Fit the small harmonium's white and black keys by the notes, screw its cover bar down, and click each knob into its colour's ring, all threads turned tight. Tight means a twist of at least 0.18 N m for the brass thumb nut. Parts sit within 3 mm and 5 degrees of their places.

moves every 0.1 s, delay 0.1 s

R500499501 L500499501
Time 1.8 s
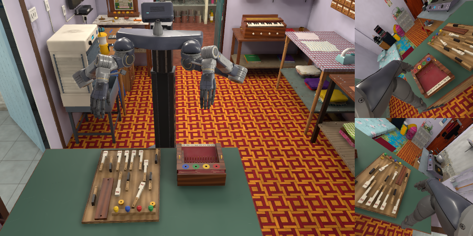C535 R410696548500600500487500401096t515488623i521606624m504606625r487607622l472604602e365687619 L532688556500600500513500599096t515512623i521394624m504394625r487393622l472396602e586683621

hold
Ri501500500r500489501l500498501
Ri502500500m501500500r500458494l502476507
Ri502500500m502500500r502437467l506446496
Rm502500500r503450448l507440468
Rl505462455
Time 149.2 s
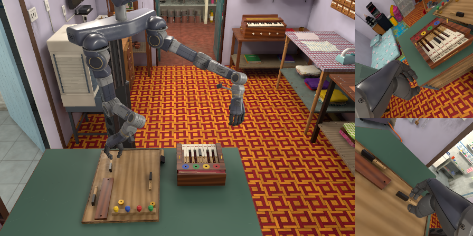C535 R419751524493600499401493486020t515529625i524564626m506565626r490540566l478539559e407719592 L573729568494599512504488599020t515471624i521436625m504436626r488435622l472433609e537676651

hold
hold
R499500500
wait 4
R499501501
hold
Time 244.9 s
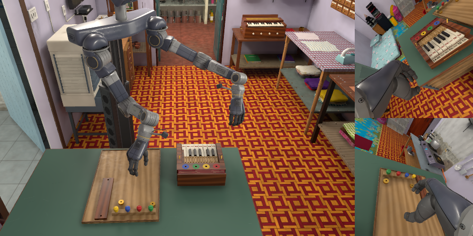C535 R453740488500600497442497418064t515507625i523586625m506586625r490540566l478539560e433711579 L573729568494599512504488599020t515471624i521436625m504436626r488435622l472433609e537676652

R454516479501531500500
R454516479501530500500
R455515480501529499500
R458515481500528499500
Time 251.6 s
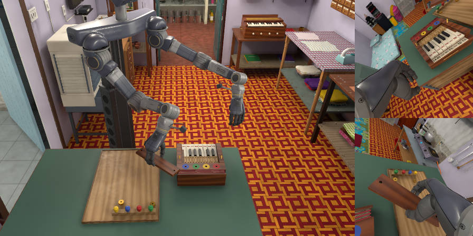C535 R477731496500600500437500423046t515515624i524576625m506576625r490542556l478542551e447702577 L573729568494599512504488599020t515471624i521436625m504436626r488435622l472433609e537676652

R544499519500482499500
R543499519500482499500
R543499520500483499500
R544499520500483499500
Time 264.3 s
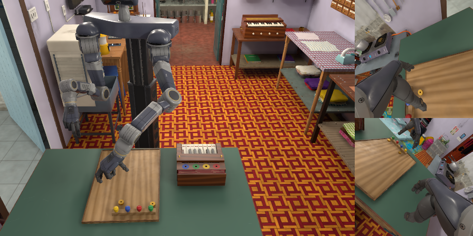C535 R369727547500600500519500402064t515507625i524586625m506586625r490540566l478539559e382719632 L426731472509599510593488534096t515512623i524394624m506394625r490460567l478460560e488677538

B500502479
B500501487
hold
hold
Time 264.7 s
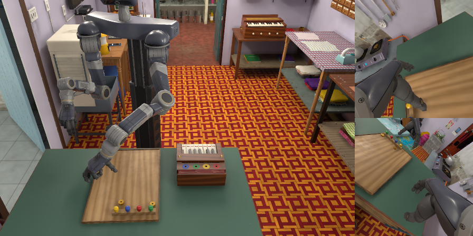C535 R363727551500600500512500401064t515507625i524586625m506586625r490540566l478539559e382719635 L415731472510599510595488528096t515512623i524394624m506394625r490460567l478460560e482677534

hold
hold
hold
L504500501499495500500t500492501i500509501m500509500
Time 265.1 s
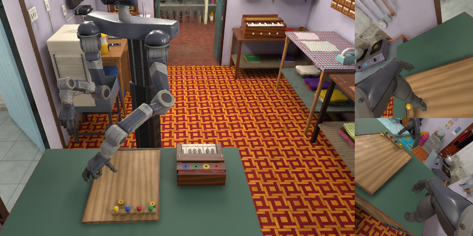C535 R363727551500600500512500401064t515507625i524586625m506586625r490540566l478539559e382719635 L415731472510599510595488528096t515512623i524394624m506394625r490460567l478460560e482677534

L509502500499489500500t500488501i500512501m500512500
L516505498499483499500t500488501i500513500m500512500
L522507497498477499500t500488500i500511500m500512500
L526508497498471499500t500488500i500512500m500512500
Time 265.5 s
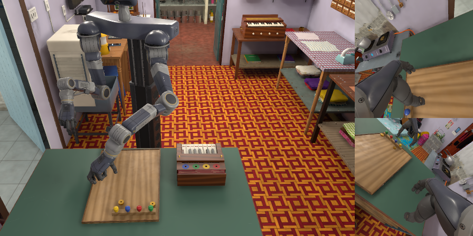C535 R363727551500600500512500401064t515507625i524586625m506586625r490540566l478539559e382719635 L420733471508599510588488546077t515500624i524409625m506407625r490460567l478460560e487680536

L527509497498469499500t500488500i500512500m500512500
L527509496497468499500t500488500i500511500m500512500e518509513
L527509496497467499500t500489500i500512500m500512500e515508512
L527509496498467499500t500490500i500505500m500510500
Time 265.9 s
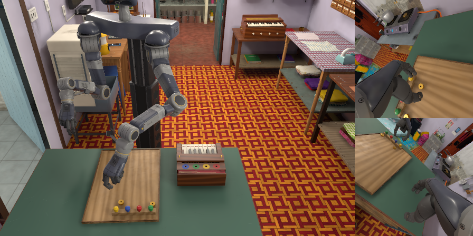C535 R363727551500600500512500401064t515507625i524586625m506586625r490540566l478539559e382719635 L432737468505599509557490582047t515485624i524423626m506422625r490460567l478460560e497685542

L528509496498468499500t500496500i500505500m500505500
L528509496497468499500t500497500i500503500m500503500
L527509497497467499500t500500499i500501500m500501500
L527508496498467499500t500495499i500503499m500503499r500499498l501500499e496505502
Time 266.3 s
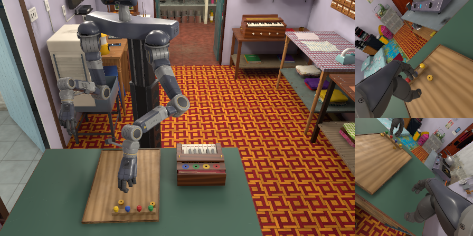C535 R363727551500600500512500401064t515507625i524586625m506586625r490540566l478539559e382719635 L444742466501600507511493599033t515478624i524430626m506430625r490460567l478460560e500690547

L527509496498468499500t500498500i500501500m500501500r500500499l501501500e494502499
L528509496497468498500t500498500i500502500m500501500
L527509497497468498500t500494499i500504499m500503499r500500498l500500499
L526509497498468499500t500500501i500499500m500499500r500500501l500500501
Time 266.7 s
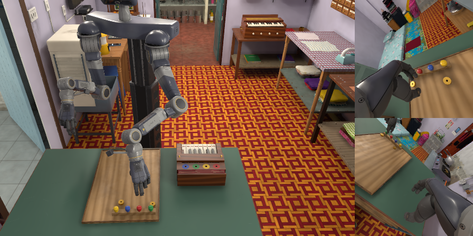C535 R363727551500600500512500401064t515507625i524586625m506586625r490540566l478539559e382719635 L456746463500600503463497593028t515475624i524432625m506432625r490460566l479461559e498692548

L525508497498470499500t500502501r500500501l500500501
L520507497498476499500l500500501
L514508499499483499500
L507508500499491499500
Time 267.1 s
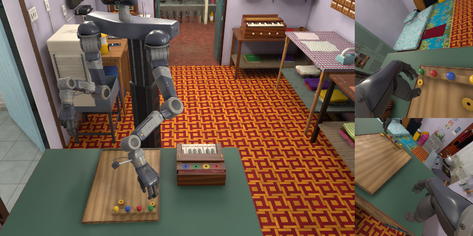C535 R363727551500600500512500401064t515507625i524586625m506586625r490540566l478539559e382719635 L466750461500600501429499571030t515476625i524431625m506431625r490460566l479461560e492692546

L502507501499497500500
L501505502500499500500
L500503501
L499501501
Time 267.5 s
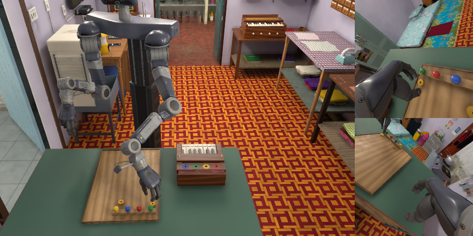C535 R363727551500600500512500401064t515507625i524586625m506586625r490540566l478539559e382719635 L468753461500600500425500566030t515476625i524431625m506431625r490460566l479461560e490692545

L499500501
L500500501
hold
hold
hold
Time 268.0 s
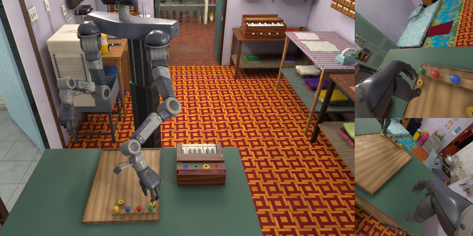C535 R363727551500600500512500401064t515507625i524586625m506586625r490540566l478539559e382719635 L467753461500600500425500567030t515476625i524431625m506431625r490460566l479461560e489692545

hold
hold
L499499502
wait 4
Le494505502
Le489510506
Le487512507
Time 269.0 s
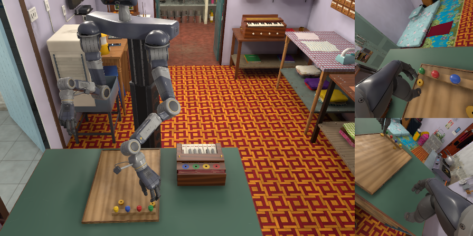C535 R363727551500600500512500401064t515507625i524586625m506586625r490540566l478539559e382719635 L467753461500600500425500567030t515476625i524431625m506431625r490460566l479461560e489693546

Le486511507
Le486509506
Le486508506
Le485508506
